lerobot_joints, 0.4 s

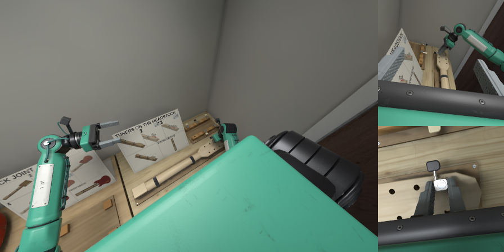R joints -8 3 33 107 16 -84 152, 414 -475 936, 33 -1 -95, -4 -100 0, 21. L joints 30 20 -24 93 -73 78 -57, 568 34 1255, -15 -98 -14, -98 13 14, 110. Torso joints 919. Base. Camera 117 -43 1703, 52 -35 -78, -56 -83 0
{"right_j1.pos": -8.1, "right_j2.pos": 2.9, "right_j3.pos": 32.9, "right_j4.pos": 106.6, "right_j5.pos": 16.3, "right_j6.pos": -84.5, "right_j7.pos": 151.5, "right_grip.pos": 19, "left_j1.pos": 30.3, "left_j2.pos": 19.8, "left_j3.pos": -23.8, "left_j4.pos": 92.8, "left_j5.pos": -73.5, "left_j6.pos": 78.1, "left_j7.pos": -56.9, "left_grip.pos": 100, "t1.pos": 918.6, "forward.pos": 0.0, "left.pos": 0.0, "turn_left.pos": 0.0}

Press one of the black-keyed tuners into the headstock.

{"right_j1.pos": -8.1, "right_j2.pos": 2.8, "right_j3.pos": 32.9, "right_j4.pos": 106.3, "right_j5.pos": 16.1, "right_j6.pos": -84.1, "right_j7.pos": 151.4, "right_grip.pos": 0, "left_j1.pos": 30.3, "left_j2.pos": 19.8, "left_j3.pos": -23.8, "left_j4.pos": 92.7, "left_j5.pos": -73.5, "left_j6.pos": 78.1, "left_j7.pos": -56.9, "left_grip.pos": 100, "t1.pos": 918.5, "forward.pos": 0.2, "left.pos": -0.2, "turn_left.pos": 0.0}
